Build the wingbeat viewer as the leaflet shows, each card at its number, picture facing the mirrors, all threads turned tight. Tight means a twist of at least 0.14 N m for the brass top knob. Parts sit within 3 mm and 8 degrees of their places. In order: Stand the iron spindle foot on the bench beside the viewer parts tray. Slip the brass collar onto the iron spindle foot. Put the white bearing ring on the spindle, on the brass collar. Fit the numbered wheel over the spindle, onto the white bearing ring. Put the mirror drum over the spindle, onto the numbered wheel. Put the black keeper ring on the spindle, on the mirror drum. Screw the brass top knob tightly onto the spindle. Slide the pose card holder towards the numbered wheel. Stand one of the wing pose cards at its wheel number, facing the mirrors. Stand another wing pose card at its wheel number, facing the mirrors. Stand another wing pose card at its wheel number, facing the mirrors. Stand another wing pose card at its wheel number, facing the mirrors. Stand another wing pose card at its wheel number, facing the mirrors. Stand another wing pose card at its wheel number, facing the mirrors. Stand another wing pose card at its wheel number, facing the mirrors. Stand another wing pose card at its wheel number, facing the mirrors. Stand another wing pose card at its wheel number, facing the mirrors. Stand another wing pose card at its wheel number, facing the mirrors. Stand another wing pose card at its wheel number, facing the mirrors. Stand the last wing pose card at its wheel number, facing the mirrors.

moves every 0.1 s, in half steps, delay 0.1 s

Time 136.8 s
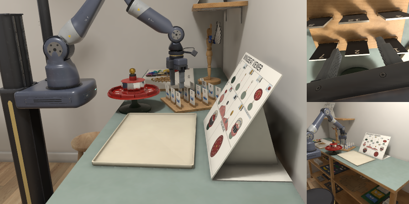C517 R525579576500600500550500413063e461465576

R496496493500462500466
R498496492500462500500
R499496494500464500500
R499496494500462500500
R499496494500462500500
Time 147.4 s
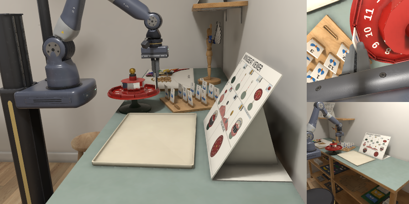C517 R502564563500600500401500515002e439449571

R499510498
R499510498
R497510499
hold
R498502501
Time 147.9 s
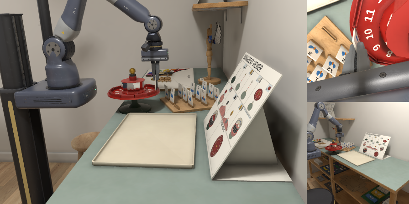C517 R502567563500600500401500515002e441450570

hold
hold
R498498505500492500500
R501498513500482500500
R501500522500474500500
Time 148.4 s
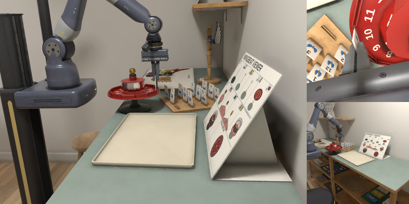C517 R502567564500600500400500509002e441450571

R501500530500468500500
R497500531502464499500
R494498533502462499500
R493498532500464500500
R492498530500466500500
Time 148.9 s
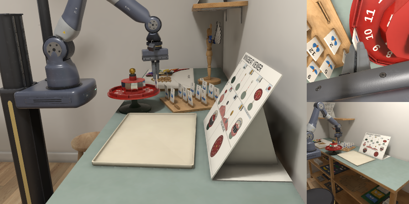C517 R501567573500600500403500476002e441449575

R492498523500472500500
R494498515500482500510
R495500507500490500507
hold
hold
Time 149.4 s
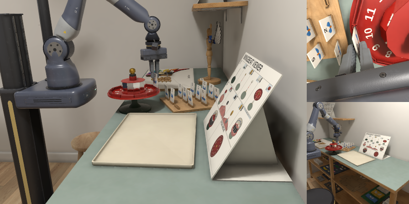C517 R500567577500600500408500461008e440449576

R499498498500502500512
hold
hold
hold
hold
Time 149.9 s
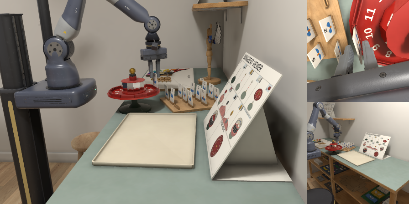C517 R500567577500600499407500462020e440449576

hold
hold
hold
R499478498
R503454501
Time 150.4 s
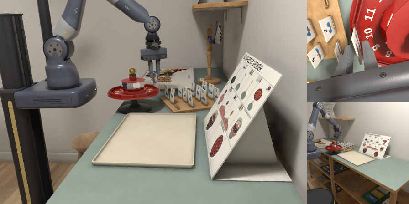C517 R500567577500600499407500462020e440449576

R519442510497500499500
R541448520494502497500
R566482532488504495500
R584516540483506494500
R592534542483506494500
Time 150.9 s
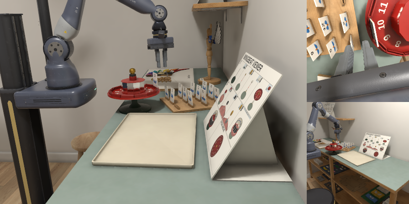C517 R511557582503600493407500464020e439449579

R592536542483506494500
R592536542482506492500
R591534543482504492500
R591534543482504492500
R590532541484506493500
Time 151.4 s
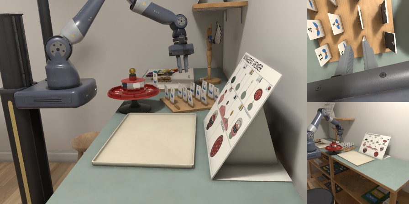C517 R539568595508596474405499469020e463470593

R589532540484506493500
R585530537483504494500
R563522531487504493500
R543514519491502496500
R521504509
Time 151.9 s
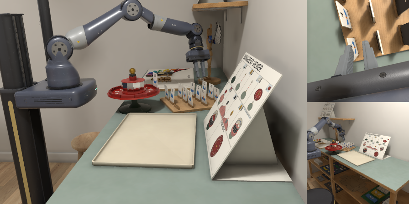C517 R558575604510592462404500474020e475491601

R505502502499500498500
hold
hold
R506516494500502500500
R512536493500504500500
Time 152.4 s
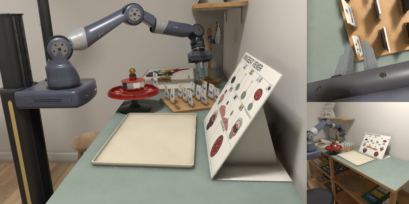C517 R560576605511591461404500474020e477496603

R508546493
R501540497
R499524498
hold
hold
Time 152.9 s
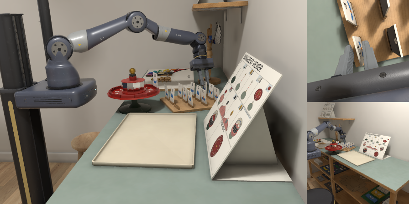C517 R562586604510591460403500475020e480505603

R496498497502500499480
hold
R496496497500500500500
hold
hold
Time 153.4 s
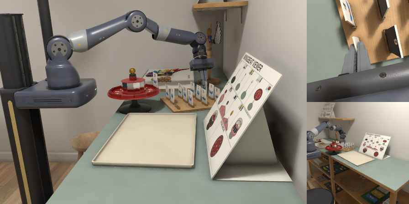C517 R562585604510591461403500475003e480504602

R499498498
hold
hold
R499476498
R496450497
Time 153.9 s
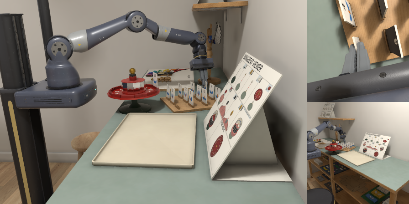C517 R562584604510591460403500475002e479504602

R485424494500502500500
R469412490500504500500
R442422478500510500500
R415446467500516500500
R400470457500518500500
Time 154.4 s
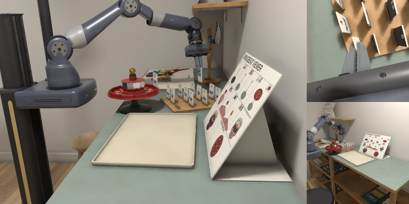C517 R553566601508591460402500480002e473488601

R400484453500518500500
R402498445501518502500
R408506435501520502500
R420502423501520502500
R430494413500518500500
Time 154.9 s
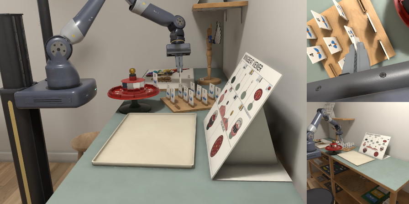C517 R527565586501591460400501498002e459466593

R443484406498518501500
R445478407498518501500
R435484422500516500500
R424496446500512500500
R432506474
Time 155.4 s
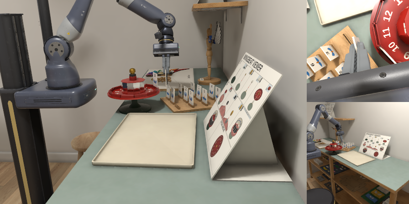C517 R511561564495592460401501513002e449455581

R450510493
R473508501
hold
hold
hold
hold
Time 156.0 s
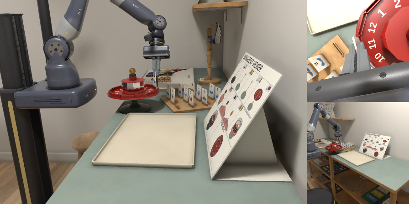C517 R502563562494591460401500515002e444451580

hold
R497500499500502500500
R494502497500504500500
R494506497500504500500
R496510497
R497510499
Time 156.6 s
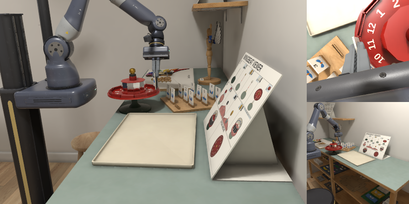C517 R501564561493591460401500517002e445452580

R497510499
R499510498
R499510498
R499506498
R497502499
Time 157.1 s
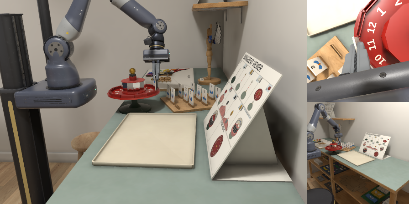C517 R501567561493591460401500517002e447453580

hold
hold
R499498507500492500500
R502498515500484500500
R501500522500474500500
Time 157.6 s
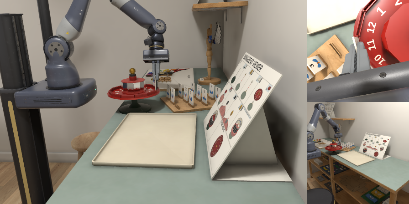C517 R501567563495591459401500513002e446453580

R502500529500466500500
R500498532500464500500
R496498534502464499500
R494500533502464499500
R493498529500464500500
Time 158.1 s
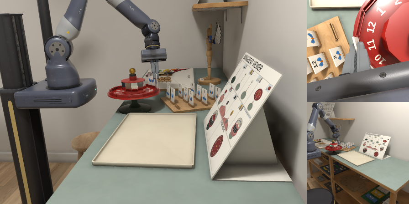C517 R502567571508591460402501482002e442451584

R492498523501472502500
R494500515501482502510
R497500506500490500507
hold
hold
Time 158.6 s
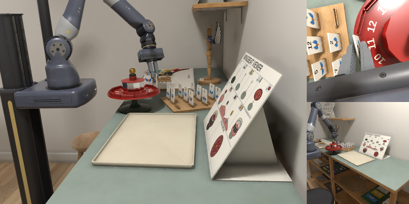C517 R500567576515591462407500463008e439449586

R497498499500500500512
hold
R499500498
hold
hold
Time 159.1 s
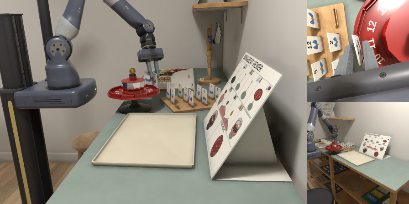C517 R500567576515591462407500463020e439449586

hold
R497480499
R497458499
R499432498
R503422498503502501500
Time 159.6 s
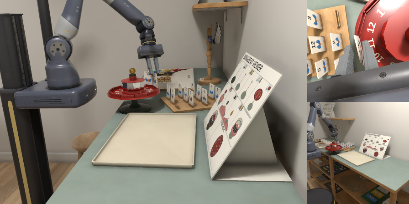C517 R500559576515591462407500463020e433446584

R528450500511504503500
R555496504518504508500
R574532504521506509500
R575552503523508508500
R574562504525508509500
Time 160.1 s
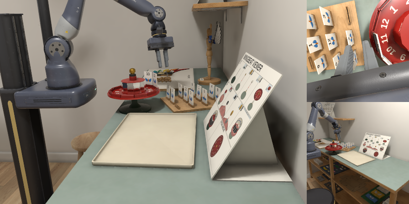C517 R515559577508597476405500467020e443451582

R574562504526506506500
R574560504525506507500
R566552504524506505500
R550540504518504504500
R533526502513504502500
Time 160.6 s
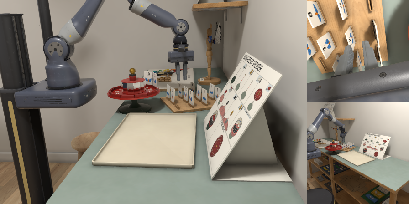C517 R532573578501600496404500473020e461465578

R516512500
hold
hold
hold
R498520505500502500500
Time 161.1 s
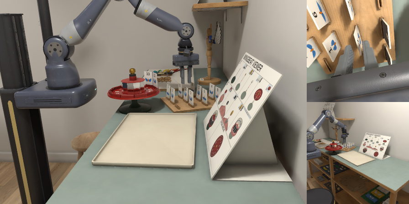C517 R536576578500600500404500474020e465470577

R499540510500506500500
R498546508
R497542504
R497524499
hold
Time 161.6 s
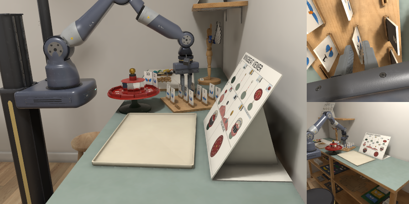C517 R536586580500600500403500476020e469475578

hold
R497498499500500500480
hold
hold
hold
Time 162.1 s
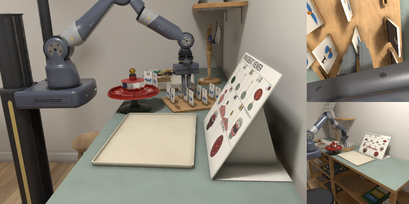C517 R536586580500600500403500476005e469475578

hold
hold
hold
hold
R497478499
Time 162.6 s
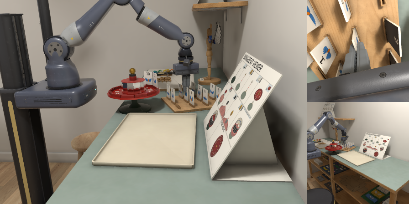C517 R536586580500600500403500476002e469475578

R496454497
R487430489502506499500
R474418478500514500500
R451426461500524500500
R433444446500530500500
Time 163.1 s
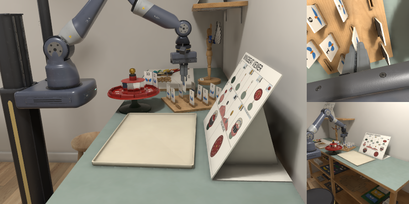C517 R530569576500600500401500486002e460464576

R424456439500534500500
R423464445500534500500
R416478458500528500500
R412492474499520503500
R428504490499512503500
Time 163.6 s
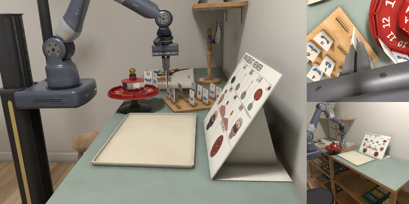C517 R509562563500600500401500513002e443451570

R449510499
R474508503500500500500
hold
hold
hold
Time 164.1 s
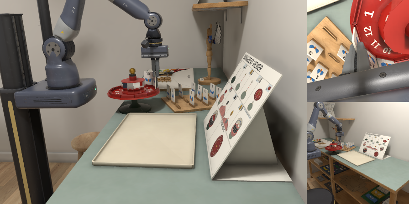C517 R502563563500600500401500515002e439449571

hold
hold
R497502499
R496504497500502500500
R496508497
R499510498
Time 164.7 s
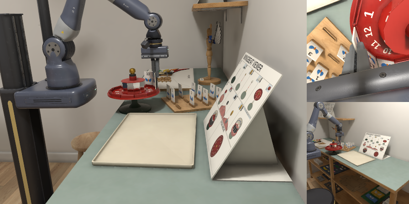C517 R502564563500600500401500516002e439449571

R500510500
R500510500
R497510499
R497508499
hold
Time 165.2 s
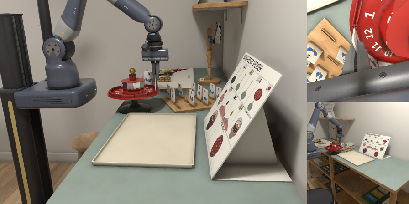C517 R502567563500600500401500516002e441450570

hold
hold
R499500507500492500500
R501500513500482500500
R501498522500474500500
R499498531500468500500
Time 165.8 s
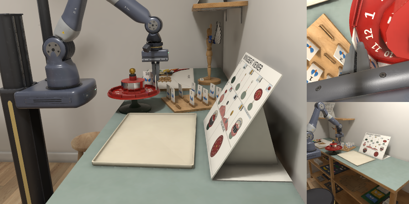C517 R502568566500600500400500505002e442450571

R496498534500464500500
R495500532502462499500
R493500532502462499500
R492498530500464500500
R490498524500472500500
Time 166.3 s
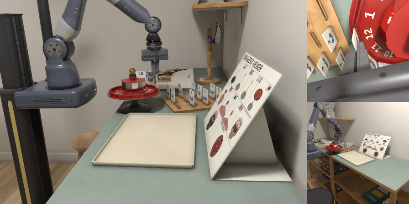C517 R501568574500600500404500473002e441450575

R493498516500482500510
R495498507500490500507
hold
hold
R499500498500500500512
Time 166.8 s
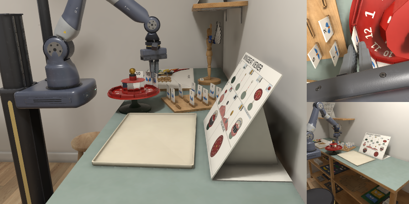C517 R500567577500600500408500462008e440449576

hold
hold
hold
hold
hold
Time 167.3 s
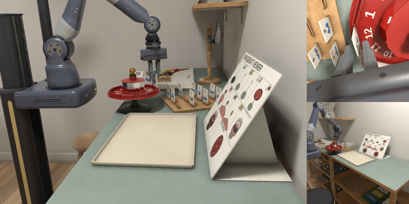C517 R500568577500600500408500461020e440449576

R497476499
R503452501
R524442502496502497500
R550450504490504494500
R577480507483506494500
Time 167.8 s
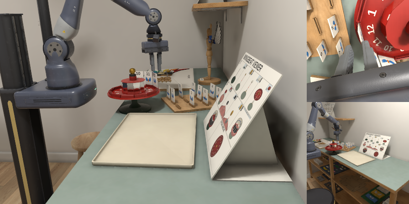C517 R504558577501600498407500462020e436447577

R598514511477508492500
R608532513476508490500
R605532512476508490500
R604530510476508490500
R605530512477506492500
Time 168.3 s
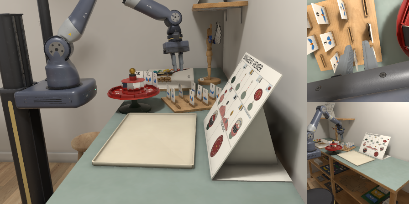C517 R533563581508596475405500470020e457462585

R598538511477506492500
R585546508480506493500
R550546504488504495500
R521542500494500497500
R502524499
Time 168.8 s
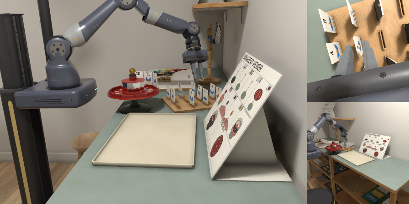C517 R551574583510592461403499474020e471480591

hold
hold
hold
R505518497502504499500
R509538495502506499500
R506548494500504500500
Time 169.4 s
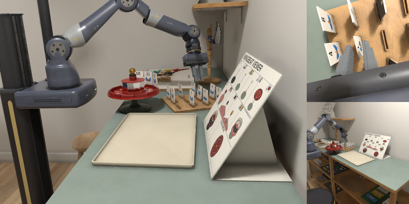C517 R552577583511591461403500474020e473483591

R501538497500502500500
R497522499
hold
hold
R499498498500500500480
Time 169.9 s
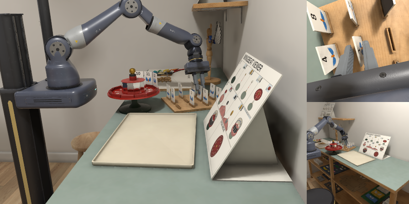C517 R553586583510591461403500477020e476488592

R499498498
hold
hold
hold
hold
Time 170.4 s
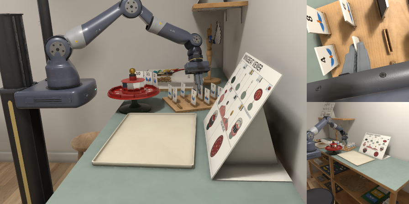C517 R553586583509591461403500477002e476489592

hold
hold
R497474499
R494450497
R470438487500506500500
R442436475500514500500
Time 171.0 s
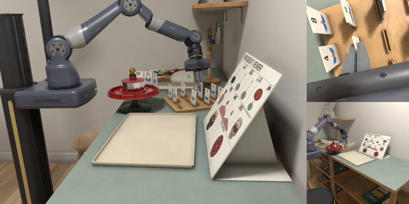C517 R553581583510591461403500476002e475485591

R419442465500518500500
R404454460500520500500
R399462458500522500500
R396460458501524502500
R396460458499524503500
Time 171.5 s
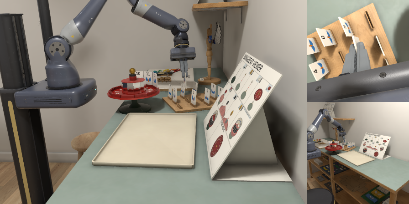C517 R532567574504591460400501492002e460465586

R399462458498522501500
R400470460500522500500
R408482462501520502500
R442510478501514502500
R474530490
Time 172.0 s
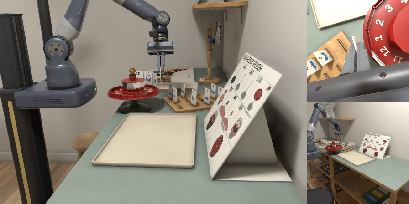C517 R503559562495592460401500514002e443451580

R494526497
hold
hold
hold
R496500497
R494502497500502500500
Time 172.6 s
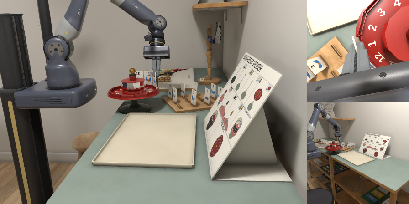C517 R502563562494592460401500515002e444452580

R494506497
R496508497
R499510498
R499510498
R499510498
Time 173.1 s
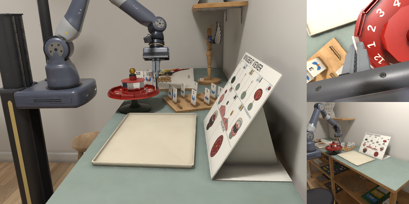C517 R501565561493591460401500516002e445452580

R497510499
hold
hold
R499500498
hold
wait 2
